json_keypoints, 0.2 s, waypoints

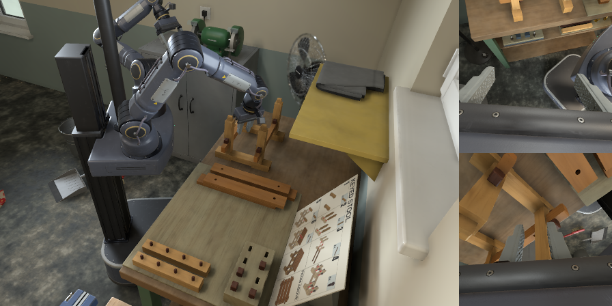R 470 -118 206, -10 24 -97, -93 -38 0, 31. L 190 383 376, 43 -44 -79, -71 -70 0, 110. Base. Camera 265 -1165 928, 11 77 -62, 99 -10 5
{"right": {"points": [481.8, -146.8, 322.4, 493.9, -108.5, 206.5, 446.7, -127.7, 206.4]}, "left": {"points": [138.5, 435.0, 470.3, 144.3, 336.9, 375.7, 236.4, 428.3, 375.6]}, "base": [0.0, 0.0, 0.000]}

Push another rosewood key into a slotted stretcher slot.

{"right": {"points": [480.5, -180.5, 319.3, 485.2, -140.5, 203.4, 442.3, -168.0, 203.4]}, "left": {"points": [138.7, 434.9, 470.3, 144.6, 336.9, 375.6, 236.6, 428.3, 375.5]}}
